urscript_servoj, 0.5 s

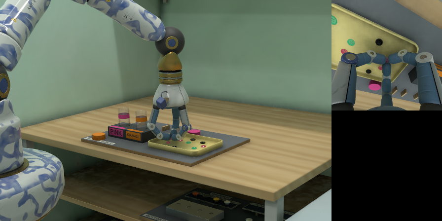R joints -32 47 -49 99 43 55 -127, 544 -20 25, 0 1 -100, -4 100 1, 7, tips 0 -10 132, 10 6 132, -10 6 132. Torso joints 452. Base. Camera -382 -1025 406, 65 72 -22, 74 -67 -3
servoj([-0.5513, 0.8238, -0.8480, 1.7210, 0.7483, 0.9525, -2.2102])
rq_move(243)
set_thumb([0.000, -0.010, 0.132])
set_index([0.010, 0.006, 0.132])
set_middle([-0.010, 0.006, 0.132])
set_torso([0.452])
set_base([0.000, 0.000, 0.0000])

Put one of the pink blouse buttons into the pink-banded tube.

servoj([-0.8229, 0.7194, -0.9643, 1.6814, 0.6621, 1.1037, -1.9631])
rq_move(255)
set_thumb([0.000, -0.005, 0.129])
set_index([0.003, 0.002, 0.127])
set_middle([-0.004, 0.002, 0.127])
set_torso([0.453])
